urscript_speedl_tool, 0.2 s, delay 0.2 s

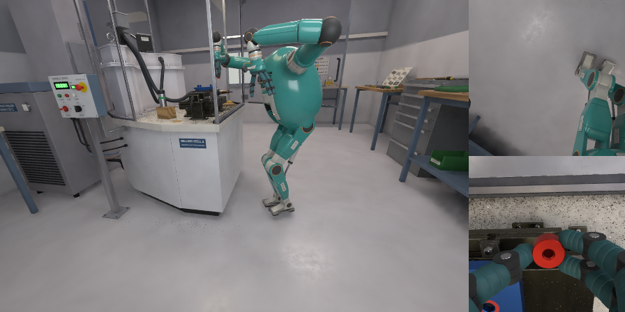R -111 -31 1494, 0 100 -1, -19 -1 -98, 18, tips 0 -19 145, 12 18 147, -12 16 145. L 123 68 966, 16 99 -3, -51 11 85, 126, tips 0 75 145, 12 -74 147, -12 -74 147. Base. Camera 1067, -2 37 93, 100 4 0

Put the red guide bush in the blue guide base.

speedl(in_tool([0.000, 0.000, 0.000, 0.00, 0.00, 0.00]), a=5) # right
rq_move(247) # right
set_thumb([0.000, 0.000, 0.000]) # right
set_index([0.000, 0.000, 0.000]) # right
set_middle([0.000, 0.000, 0.000]) # right
speedl(in_tool([0.000, 0.000, 0.000, 0.00, 0.00, 0.00]), a=5) # left
rq_move(0) # left
set_thumb([0.000, 0.000, 0.000]) # left
set_index([0.000, 0.000, 0.000]) # left
set_middle([0.000, 0.000, 0.000]) # left
set_base([0.089, -0.148, 0.00])
